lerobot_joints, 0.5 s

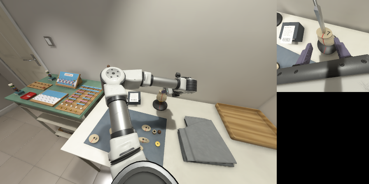R joints -34 109 95 113 118 89 -107, 800 -114 221, 65 29 -71, 41 -91 0, 59. Torso joints 650. Base. Head 9 40. Camera 254 13 651, 75 12 -65, 15 -99 0
{"j1.pos": -33.6, "j2.pos": 109.3, "j3.pos": 95.4, "j4.pos": 113.4, "j5.pos": 118.1, "j6.pos": 88.8, "j7.pos": -106.6, "grip.pos": 54, "t1.pos": 650.2, "forward.pos": 0.0, "left.pos": 0.0, "turn_left.pos": 0.0, "pan.pos": 8.9, "tilt.pos": 40.2}

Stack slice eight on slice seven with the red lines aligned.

{"j1.pos": -58.7, "j2.pos": 105.3, "j3.pos": 92.3, "j4.pos": 130.9, "j5.pos": 123.4, "j6.pos": 58.3, "j7.pos": -73.5, "grip.pos": 54, "t1.pos": 652.0, "forward.pos": -0.2, "left.pos": 0.2, "turn_left.pos": 0.0, "pan.pos": 8.9, "tilt.pos": 40.2}
